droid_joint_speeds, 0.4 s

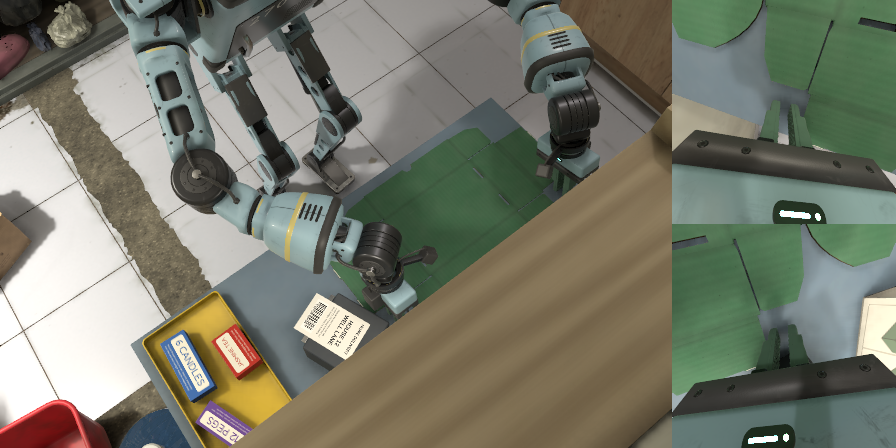R joints 104 25 -80 60 66 -73 -51, 700 -225 796, 28 -1 -96, 96 -5 28, 13. L joints 106 19 -83 48 72 -70 -63, 723 206 796, 27 -2 -96, -96 6 -27, 13. Torso joints 377. Base. Camera 914 -464 1914, -35 22 -91, 63 77 -6

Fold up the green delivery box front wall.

[-0.01, 0.21, -0.07, 0.45, -0.02, -0.04, 0.26, 0.87, -0.04, 0.27, -0.02, 0.58, -0.09, -0.06, 0.32, 0.87, -0.001, 0.000, 0.000, 0.000]
